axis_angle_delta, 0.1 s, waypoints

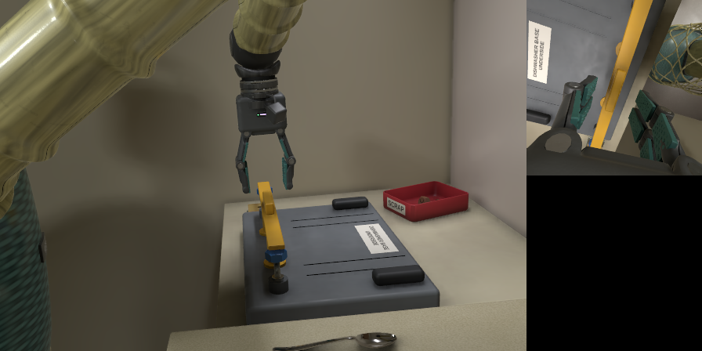R 570 44 129, 0 0 -100, -97 26 0, 60. Base. Camera 306 -788 380, 29 92 -27, 95 -32 -8

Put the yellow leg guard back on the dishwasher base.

position: 0.0 0.0 3.7; rotation: -0.21 0.42 0.88 0.2
base: 0.0 0.0 0.0
